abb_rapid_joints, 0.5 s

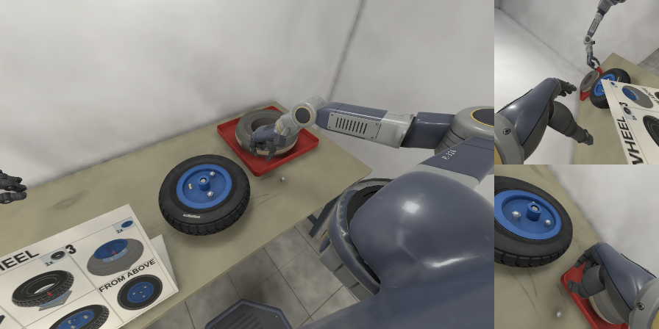R joints 82 94 -100 101 99 -43 -12, 474 -334 978, 0 0 -100, 90 44 0, 18, tips 14 24 124, 15 71 126, 6 43 74, -10 41 66, -21 39 59. L joints 58 64 -38 81 113 -100 -65, 474 255 1142, 25 -45 -86, -1 88 -47, 96, tips 15 12 123, 21 -105 125, 4 -106 125, -13 -107 122, -29 -105 102. Torso joints 595. Base. Camera 100 -42 1454, 57 -35 -74, -53 -85 0
T_ROB_R: MoveAbsJ [82.1,94.1,-99.7,100.9,99.2,-42.9,-11.6], vmax, fine, tool0;
T_ROB_R: g_MoveTo 17.9;
T_ROB_R: Set_thumb [14.4,23.9,124.1];
T_ROB_R: Set_index [15.0,70.6,125.5];
T_ROB_R: Set_middle [6.1,43.0,74.3];
T_ROB_R: Set_ring [-9.6,40.6,65.7];
T_ROB_R: Set_little [-21.0,39.2,59.2];
T_ROB_L: MoveAbsJ [58.1,64.1,-38.1,81.0,113.0,-99.8,-65.0], vmax, fine, tool0;
T_ROB_L: g_MoveTo 96.0;
T_ROB_L: Set_thumb [14.6,12.2,122.9];
T_ROB_L: Set_index [21.1,-104.6,124.6];
T_ROB_L: Set_middle [4.4,-106.0,125.0];
T_ROB_L: Set_ring [-12.8,-107.0,121.6];
T_ROB_L: Set_little [-28.6,-104.6,102.0];
Set_torso [594.7];
Set_base [0.0,0.0,0.0];

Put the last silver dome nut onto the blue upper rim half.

T_ROB_R: MoveAbsJ [92.1,84.8,-99.3,90.9,105.3,-48.3,-35.5], vmax, fine, tool0;
T_ROB_R: g_MoveTo 18.3;
T_ROB_R: Set_thumb [14.5,23.8,124.1];
T_ROB_R: Set_index [14.7,70.2,125.5];
T_ROB_R: Set_middle [6.0,43.2,74.7];
T_ROB_R: Set_little [-20.8,39.2,59.3];
T_ROB_L: MoveAbsJ [58.0,64.2,-38.1,80.8,113.0,-99.7,-65.0], vmax, fine, tool0;
T_ROB_L: Set_thumb [14.7,11.7,123.2];
T_ROB_L: Set_index [21.1,-105.8,124.5];
T_ROB_L: Set_ring [-12.7,-106.4,121.5];
T_ROB_L: Set_little [-28.6,-105.3,101.8];
